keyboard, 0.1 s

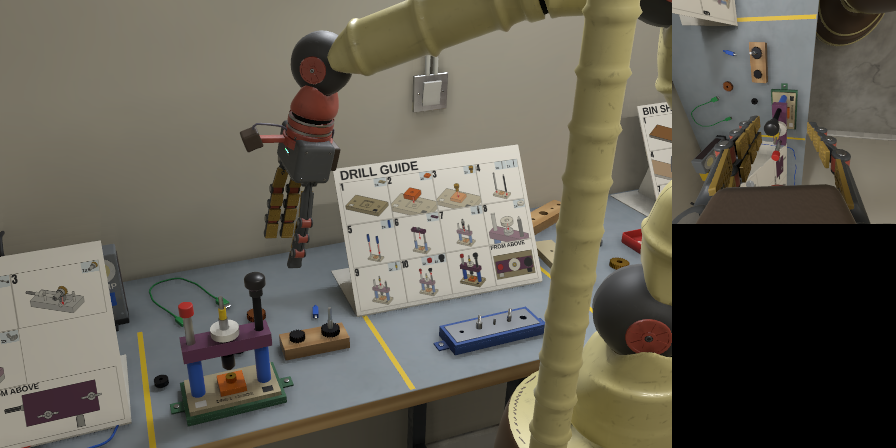R -86 466 890, -23 97 7, 35 14 -93, 70. Base. Camera 765, -1 44 90, 100 3 0

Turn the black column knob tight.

> d1
